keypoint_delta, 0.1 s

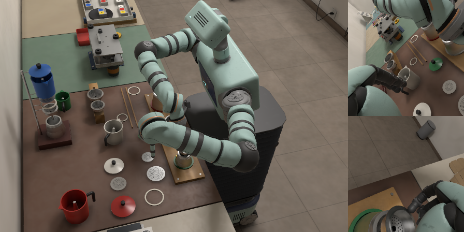R 86 1080 910, -8 99 9, 58 12 -80, 24, tips 13 15 91, 13 64 91, 5 38 53. L -47 920 794, 0 100 0, 36 0 -93, 81, tips 13 10 103, 18 -88 105, 3 -89 105. Base. Camera 1177, 3 70 71, 100 -4 0

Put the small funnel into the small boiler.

R501507499507501491489498515t501509498i501490497m500500501 L500500500t500499500i500499500m500500500 B500500500
